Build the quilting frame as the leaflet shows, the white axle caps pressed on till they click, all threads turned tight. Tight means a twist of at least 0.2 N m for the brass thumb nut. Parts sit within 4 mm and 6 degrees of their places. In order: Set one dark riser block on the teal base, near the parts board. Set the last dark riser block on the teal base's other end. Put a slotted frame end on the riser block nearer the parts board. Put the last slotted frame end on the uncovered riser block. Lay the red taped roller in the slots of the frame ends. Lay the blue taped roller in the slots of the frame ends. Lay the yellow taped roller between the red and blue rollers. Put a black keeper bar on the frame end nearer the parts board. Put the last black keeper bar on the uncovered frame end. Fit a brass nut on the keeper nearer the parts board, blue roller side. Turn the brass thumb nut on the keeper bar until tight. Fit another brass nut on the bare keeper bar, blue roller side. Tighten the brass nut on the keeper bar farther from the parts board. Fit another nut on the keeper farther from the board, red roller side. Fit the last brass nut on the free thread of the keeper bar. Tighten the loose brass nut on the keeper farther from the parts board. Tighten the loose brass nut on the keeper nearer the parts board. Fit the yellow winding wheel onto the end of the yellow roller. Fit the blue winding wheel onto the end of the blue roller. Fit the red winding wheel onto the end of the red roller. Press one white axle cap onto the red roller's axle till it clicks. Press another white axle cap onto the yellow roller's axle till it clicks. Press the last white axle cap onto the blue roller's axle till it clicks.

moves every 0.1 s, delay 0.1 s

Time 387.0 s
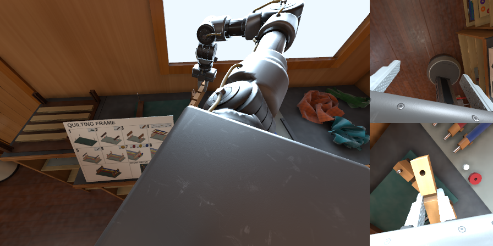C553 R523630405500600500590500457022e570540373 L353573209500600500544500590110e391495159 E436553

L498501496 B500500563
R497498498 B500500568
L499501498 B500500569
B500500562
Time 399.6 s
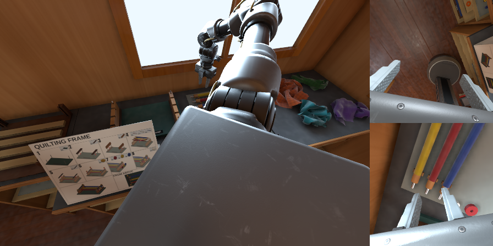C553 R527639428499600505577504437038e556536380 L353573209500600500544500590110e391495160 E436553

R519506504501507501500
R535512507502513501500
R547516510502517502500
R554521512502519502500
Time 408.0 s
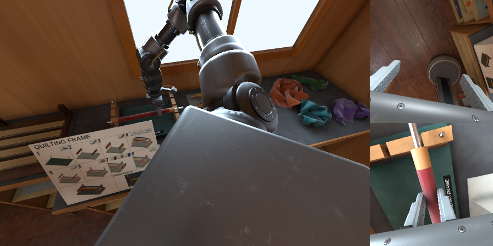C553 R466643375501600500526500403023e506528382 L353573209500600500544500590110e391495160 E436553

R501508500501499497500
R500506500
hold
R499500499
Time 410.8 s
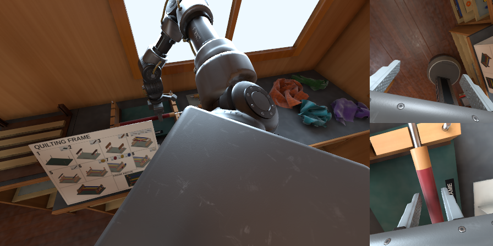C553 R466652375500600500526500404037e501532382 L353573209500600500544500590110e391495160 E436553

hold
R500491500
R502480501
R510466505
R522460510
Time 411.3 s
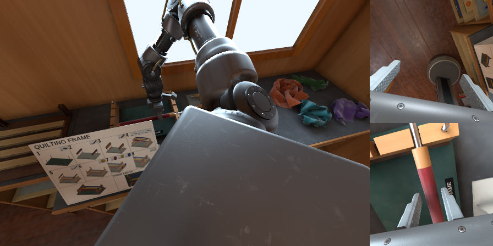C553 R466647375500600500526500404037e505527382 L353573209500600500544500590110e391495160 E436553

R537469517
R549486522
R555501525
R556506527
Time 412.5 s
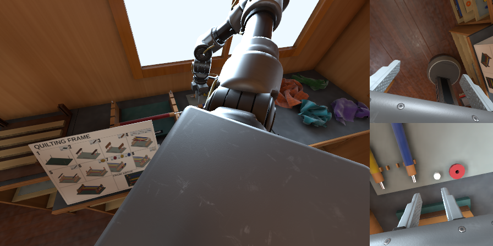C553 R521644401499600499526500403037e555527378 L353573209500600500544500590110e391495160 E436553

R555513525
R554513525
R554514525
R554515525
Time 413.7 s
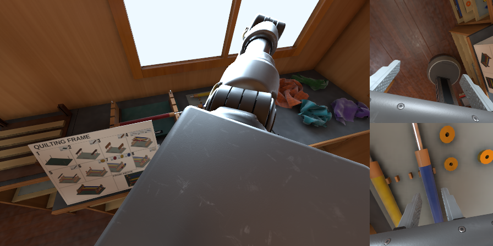C553 R580662428500600499525499403037e563552378 L353573209500600500544500590110e391495159 E436553

hold
hold
hold
R498504499
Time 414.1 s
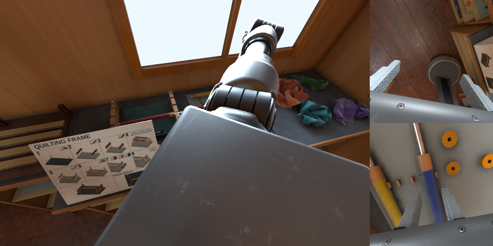C553 R581663429500600500525500403037e563552378 L353573209500600500544500590110e391495160 E436553

R495508499
R493514498
R494517498
R496516498
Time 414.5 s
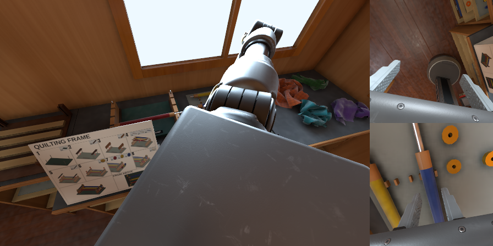C553 R579665428500600500525500403037e563554378 L353573209500600500544500590110e391495160 E436553

R498512499
R499506500
hold
hold
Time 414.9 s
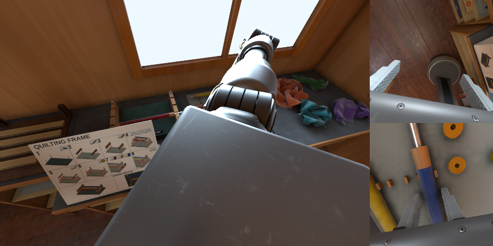C553 R578671428500600499525500403037e563560377 L353573209500600500544500590110e391495160 E436553

R500499500500500500463
hold
hold
hold
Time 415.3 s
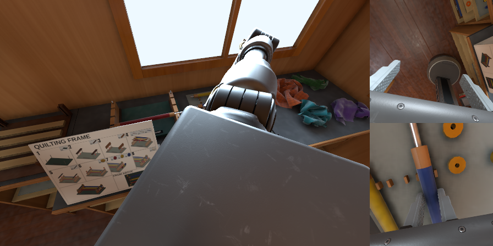C553 R578671428500600500525500403023e563560377 L353573209500600500544500590110e391495160 E436553

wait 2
R500491500
R499479501
R494462503
R486451505
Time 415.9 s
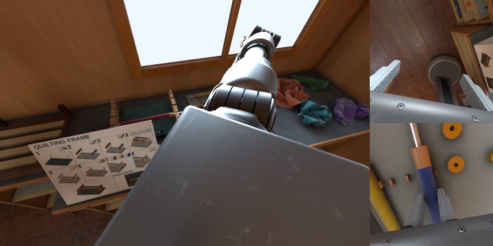C553 R577666428500600500525500403023e562552378 L353573209500600500544500590110e391495159 E436553

R473449509
R462456512
R453463514e482474504
R451468514e479479505
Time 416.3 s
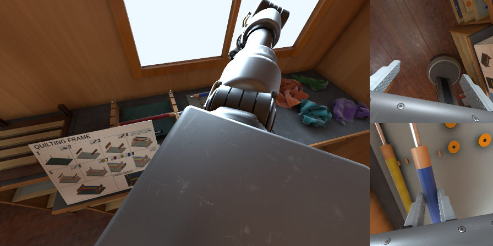C553 R568649432500600500525500403023e560540379 L353573209500600500544500590110e391495160 E436553

R448470512
R446471510
R445474507
R443477504
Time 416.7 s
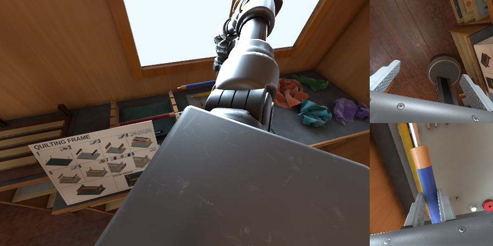C553 R546636437501600500525500403023e548530381 L353573209500600500544500590110e391495160 E436553

R441483501
R440489499
R440495495
R440497491500499501500
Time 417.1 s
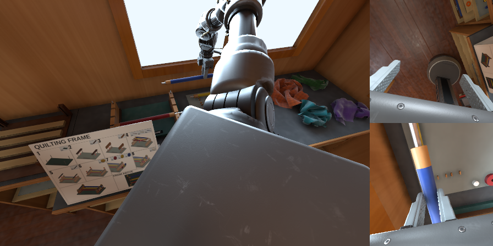C553 R523630437501600500525499403023e535527383 L353573209500600500544500590110e391495160 E436553

R440498487
R442498483
R443499480
R445500477
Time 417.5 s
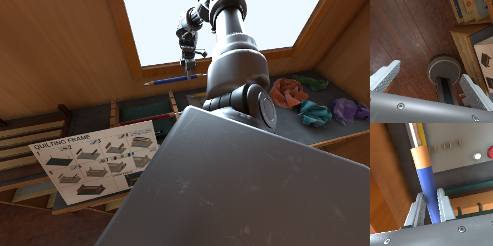C553 R499630432501600500525500403023e523524383 L353573209500600500544500590110e391495160 E436553

R446502473
R447503471
R450507468
R452512466
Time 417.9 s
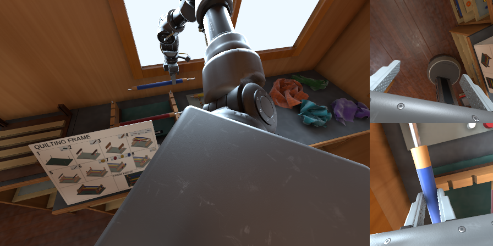C553 R480631423501600500525500403023e514523382 L353573209500600500544500590110e391495160 E436553

R457519467
R462523469500499501500
R471521475
R482515483
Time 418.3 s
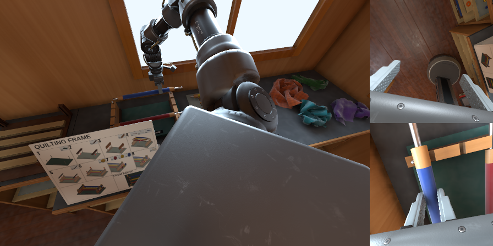C553 R461639408501600500526500403023e499527380 L353573209500600500544500590110e391495160 E436553

R491507492
hold
hold
hold
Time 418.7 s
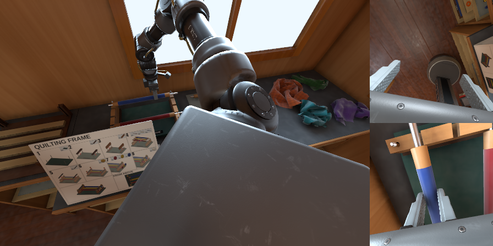C553 R457642405500600500526500403023e497529380 L353573209500600500544500590110e391495160 E436553

hold
R509497502500501500500
R521496504500503500500
R538495507500506501500e532493506
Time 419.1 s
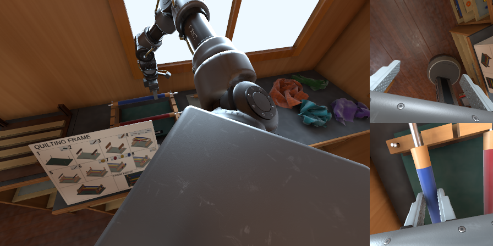C553 R460642406500600500525500403023e501528381 L353573209500600500544500590110e391495160 E436553

R552495510500508501500e543494507
R558498511499509501500
R556502510499508500500
R544504508500507500500
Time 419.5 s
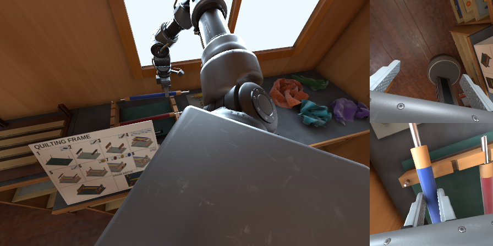C553 R476640409499600500516500401023e514526383 L353573209500600500544500590110e391495160 E436553

R529504505500505499500
R513502503
R504500501
hold
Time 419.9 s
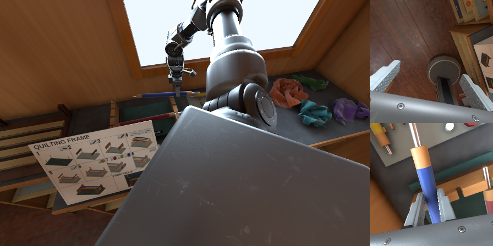C553 R489642412500600499509499400023e525528384 L353573209500600500544500590110e391495160 E436553

hold
hold
B500500505
B500500519
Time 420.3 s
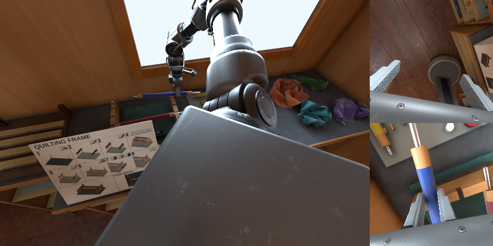C553 R490642412500600499509499400023e525528384 L353573209500600500544500590110e391495160 E436553

L499500498 B500500537
R497498498 B500500551
B500500554
L499501497 B500500545
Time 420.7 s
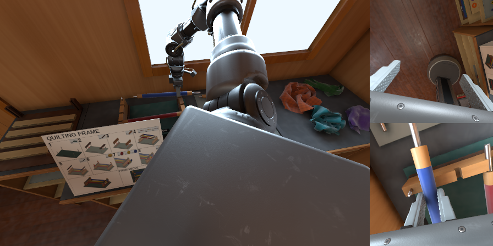C553 R489642411500600499509499400023e524528383 L353573209500600500544500590110e390495159 E436553

L501500499 B500500526
R503501502500500501500
R504501503 L503498505
hold
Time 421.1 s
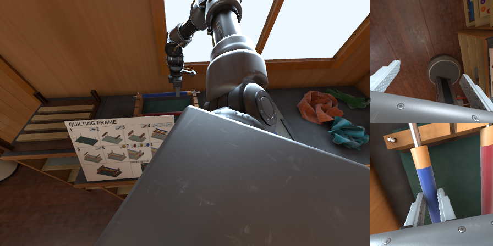C552 R490641412501600500509500400023e525528385 L353573209500600501544499590110e392495160 E436553

hold
hold
hold
R500499499
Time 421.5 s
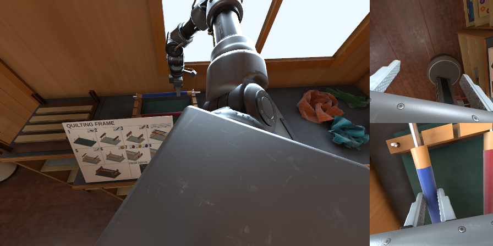C553 R490642412500600500509500400023e525528384 L353573209500600500544500590110e391495160 E436553

hold
hold
hold
hold
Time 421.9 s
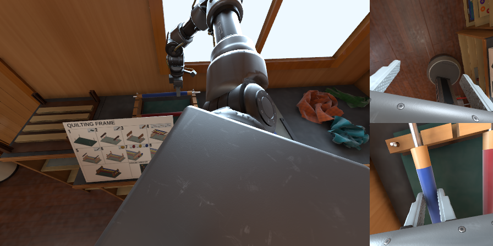C553 R490642411500600500509500400023e525528384 L353573209500600500544500590110e391495160 E436553

R500502499500500499500
R501506499500500498500
R501509499501500497500
R501509499501500497500
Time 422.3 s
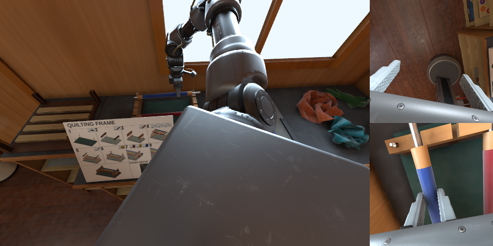C553 R490643412502600500509499400023e523528384 L353573209500600500544500590110e391495160 E436553

R500506499
R499502499
hold
R499498500
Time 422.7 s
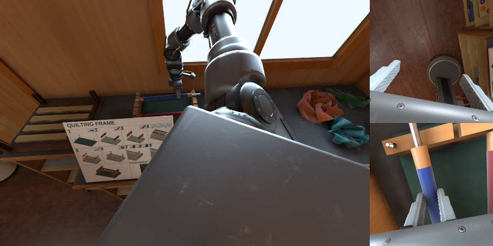C553 R490646411505600500509500400023e520530384 L353573209500600500544500590110e391495160 E436553

R499499500
R498500500
hold
R498500499
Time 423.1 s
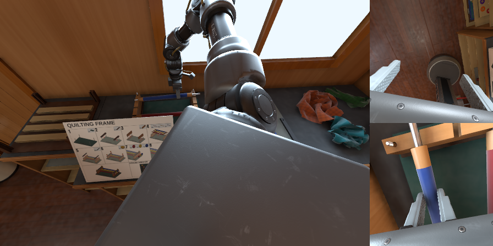C553 R490646411505600500509500400023e520530384 L353573209500600500544500590110e391495160 E436553

R498502499500500501500
R498506499500500502500
R499510500500500503500
R499512500500499503500
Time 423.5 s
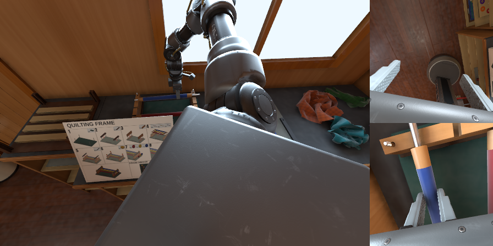C553 R489647411503600500509500400023e521531385 L353573209500600500544500590110e390495160 E436553

R499512500
R499510499499500501500
R499506499
hold
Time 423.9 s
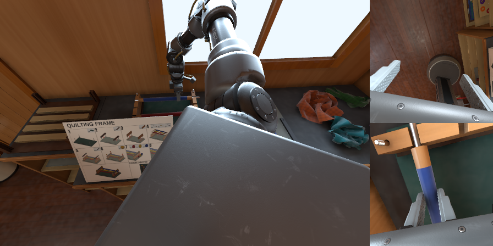C553 R489651411501600500509500400023e521534385 L353573209500600500544500590110e391495160 E436553

hold
hold
R499502499500500501514
hold
hold
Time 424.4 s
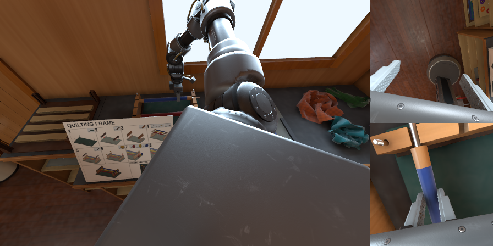C553 R489651411501600500509500400025e521534385 L353573209500600500544500590110e391495160 E436553

hold
hold
hold
hold
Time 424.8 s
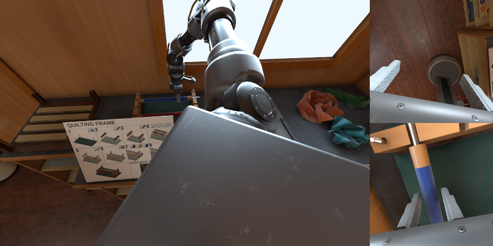C553 R489652411500600500509500400037e521534385 L353573209500600500544500590110e391495160 E436553

hold
R500491500500499500500
R501482501500497500500
R504475502500492500500
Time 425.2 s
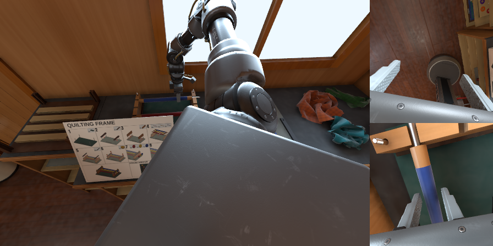C553 R490650411500600500510500400037e522534385 L353573209500600500544500590110e391495160 E436553

R506474504500487500500
R508480505500483500500
R508488506500481500500
R509494507500480499500
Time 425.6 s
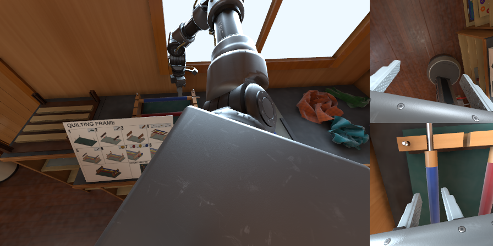C553 R492641413500600500528500404037e526527384 L353573209500600500544500590110e391495160 E436553

R509496507500480499500
R508497506500480500500
R509497506500480500500
R509497506500480500500
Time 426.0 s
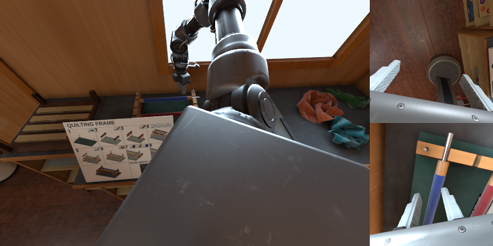C553 R495640415500600500553500415037e527525383 L353573209500600500544500590110e391495160 E436553

R509497506500480500500
R509498506500480500500
R509498507500480500500
R509498507500480500500
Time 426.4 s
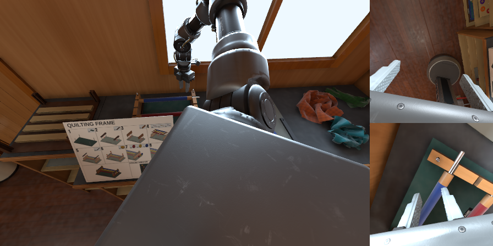C553 R499639418500600500574500433037e527523383 L353573209500600500544500590110e391495160 E436553

R508498506500480500500
R509499506500481500500
R509499506500481500500
R509500506500481500500e495497499
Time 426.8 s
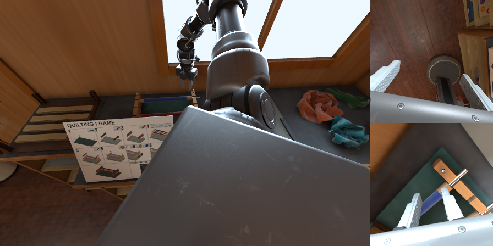C553 R503638421500600500591500459037e526522382 L353573209500600500544500590110e391495160 E436553

R508501506500480500500
R507502505500483500500
R505501504500487500500
R504501502500492500500
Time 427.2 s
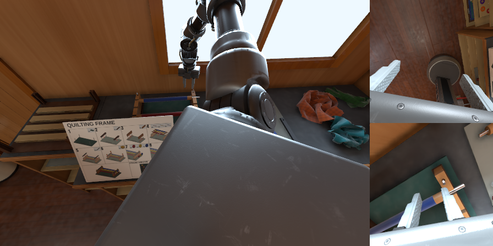C553 R506638423500600500598500481037e525522382 L353573209500600500544500590110e391495160 E436553

hold
hold
hold
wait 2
B500500495
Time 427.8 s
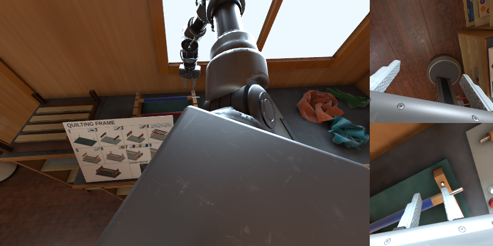C553 R506639423500600500599500484037e525522382 L353573209500600500544500590110e391495160 E436553

B500500481
R501500500 L500500501 B500500462
R503501501 B500500448
B500500447
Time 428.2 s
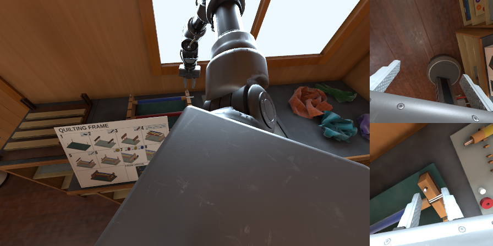C552 R506638424500600500599500484037e525522383 L353573210500600501544499590110e391495161 E436553

B500500457
B500500475
R498497498
R496496497 L498501494
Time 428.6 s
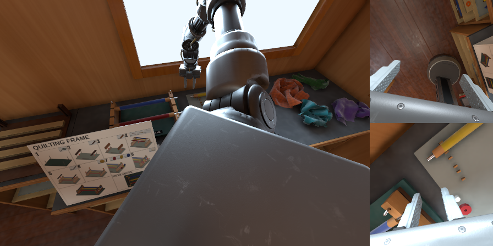C553 R506639423500600499599500484037e524522381 L353573209500600500544500590110e390495159 E436553

L498501496
hold
hold
hold
